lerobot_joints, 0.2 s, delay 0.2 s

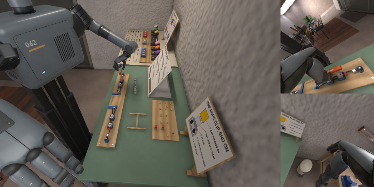R joints 27 50 8 138 55 -115 40, 477 -283 532, 0 0 -100, 100 0 0, 96, tips 17 -13 122, 29 106 123, 6 107 125, -18 107 121. L joints -59 51 22 120 75 -101 -152, 69 497 159, 1 1 -100, 81 58 1, 29, tips 17 -25 123, 26 -70 124, 6 -70 124, -13 -42 61. Torso joints 864. Base. Camera 671 -299 794, -34 65 -68, 88 47 2
{"right_j1.pos": 26.5, "right_j2.pos": 50.5, "right_j3.pos": 7.6, "right_j4.pos": 137.7, "right_j5.pos": 54.7, "right_j6.pos": -115.1, "right_j7.pos": 39.9, "right_grip.pos": 100, "right_thumb_x.pos": 16.8, "right_thumb_y.pos": -12.7, "right_thumb_z.pos": 121.9, "right_index_x.pos": 29.1, "right_index_y.pos": 106.0, "right_index_z.pos": 123.5, "right_middle_x.pos": 5.6, "right_middle_y.pos": 107.0, "right_middle_z.pos": 124.6, "right_ring_x.pos": -18.0, "right_ring_y.pos": 106.8, "right_ring_z.pos": 121.1, "left_j1.pos": -58.7, "left_j2.pos": 51.2, "left_j3.pos": 22.3, "left_j4.pos": 120.1, "left_j5.pos": 75.3, "left_j6.pos": -101.3, "left_j7.pos": -152.2, "left_grip.pos": 30, "left_thumb_x.pos": 16.9, "left_thumb_y.pos": -24.5, "left_thumb_z.pos": 123.2, "left_index_x.pos": 25.6, "left_index_y.pos": -70.1, "left_index_z.pos": 124.4, "left_middle_x.pos": 5.6, "left_middle_y.pos": -69.6, "left_middle_z.pos": 124.1, "left_ring_x.pos": -13.4, "left_ring_y.pos": -41.7, "left_ring_z.pos": 61.1, "t1.pos": 863.6, "forward.pos": 0.0, "left.pos": 0.0, "turn_left.pos": 0.0}

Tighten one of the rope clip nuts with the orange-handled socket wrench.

{"right_j1.pos": 26.3, "right_j2.pos": 50.4, "right_j3.pos": 7.8, "right_j4.pos": 137.7, "right_j5.pos": 54.7, "right_j6.pos": -115.1, "right_j7.pos": 39.8, "right_grip.pos": 100, "right_thumb_x.pos": 16.8, "right_thumb_y.pos": -12.7, "right_thumb_z.pos": 121.9, "right_index_x.pos": 29.1, "right_index_y.pos": 105.9, "right_index_z.pos": 123.5, "right_middle_x.pos": 5.6, "right_middle_y.pos": 107.0, "right_middle_z.pos": 124.6, "right_ring_x.pos": -18.0, "right_ring_y.pos": 106.8, "right_ring_z.pos": 121.1, "left_j1.pos": -57.0, "left_j2.pos": 38.1, "left_j3.pos": 34.4, "left_j4.pos": 113.3, "left_j5.pos": 88.6, "left_j6.pos": -98.4, "left_j7.pos": -125.4, "left_grip.pos": 31, "left_thumb_x.pos": 17.2, "left_thumb_y.pos": -24.0, "left_thumb_z.pos": 122.9, "left_index_x.pos": 25.3, "left_index_y.pos": -69.6, "left_index_z.pos": 124.4, "left_middle_x.pos": 5.6, "left_middle_y.pos": -70.3, "left_middle_z.pos": 123.9, "left_ring_x.pos": -13.4, "left_ring_y.pos": -40.7, "left_ring_z.pos": 66.1, "t1.pos": 863.6, "forward.pos": 0.0, "left.pos": 0.1, "turn_left.pos": 0.0}
